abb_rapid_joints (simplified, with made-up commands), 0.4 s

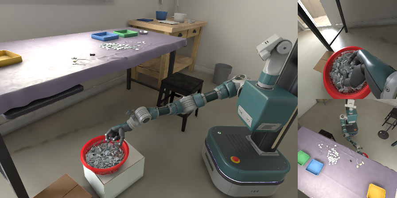R joints 61 1 -46 47 23 -47 91, 804 78 311, 33 68 -66, 82 -55 -15, 20, tips 17 22 107, 17 71 108, 6 43 74, -10 40 66, -21 39 59. Torso joints 73. Camera 705 762 994, -9 -86 -50, -100 6 8
MoveAbsJ [61.4,1.2,-45.8,47.4,23.1,-47.1,90.6], v10, fine, tool0;
g_MoveTo 19.6;
Set_thumb [16.8,22.5,106.8];
Set_index [17.0,70.9,108.2];
Set_middle [6.1,43.3,73.9];
Set_ring [-10.2,40.4,65.7];
Set_little [-21.2,39.0,59.3];
Set_torso [73.4];

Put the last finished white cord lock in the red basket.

MoveAbsJ [63.1,7.0,-45.3,66.8,20.1,-65.6,99.7], v300, fine, tool0;
g_MoveTo 19.9;
Set_thumb [16.7,22.2,106.8];
Set_index [17.1,71.0,108.2];
Set_middle [6.1,43.3,74.0];
Set_ring [-10.2,40.5,65.1];
Set_little [-20.8,39.0,59.3];
